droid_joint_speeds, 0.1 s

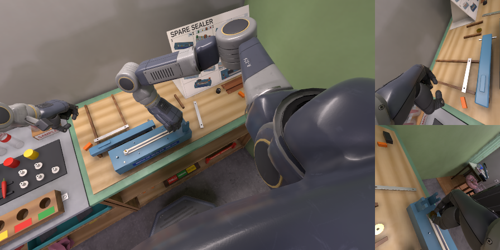R joints 19 81 -108 75 100 -104 -157, 407 -150 113, 0 0 -100, -83 -56 0, 1, tips 15 35 124, 16 59 126, 7 43 74, -10 40 67, -21 39 60. L joints 46 71 -90 76 83 -50 -19, 583 171 136, 0 0 -100, -71 71 0, 8, tips 17 -30 106, 18 -63 107, 7 -43 74, -10 -40 66, -21 -39 59. Torso joints 619. Base. Head -30 60. Camera 93 -32 683, 43 -25 -87, -50 -87 0

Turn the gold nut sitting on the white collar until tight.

[-0.09, 0.04, -0.17, 0.06, -0.08, 0.11, -0.23, 0.99, 0.000, 0.000, 0.000, 0.000, 0.000, 0.000, 0.000, 0.000, 0.000, 0.000, 0.000, 0.000, 0.000, 0.000, 0.000, 0.00, 0.00, 0.00, -0.01, 0.00, 0.00, -0.01, 0.91, 0.000, 0.000, 0.000, 0.000, 0.000, 0.000, 0.000, 0.000, 0.000, 0.000, 0.000, 0.000, 0.000, 0.000, 0.000, 0.000, 0.000, 0.000, 0.00, 0.00, 0.00]
